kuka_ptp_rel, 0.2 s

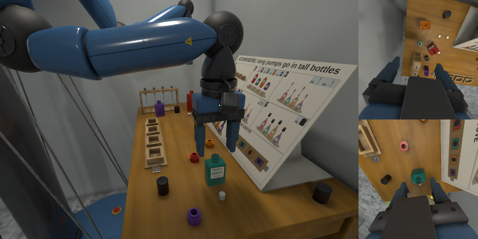R joints 5 6 89 0 -95 -95, 469 -252 102, 0 0 -100, 100 -1 0, 61. L joints 12 21 93 0 -114 -12, 538 314 240, 0 0 -100, 0 -100 0, 94. Torso joints 783. Base. Camera 341 -562 315, 14 91 -40, 98 -18 -5

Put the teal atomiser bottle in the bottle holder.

R: PTP_REL {A1 0.02, A2 0.24, A3 -2.91, A4 0.00, A5 2.64, A6 -0.02}
L: PTP_REL {A1 -0.01, A2 0.06, A3 -0.12, A4 -0.01, A5 0.04, A6 0.01}
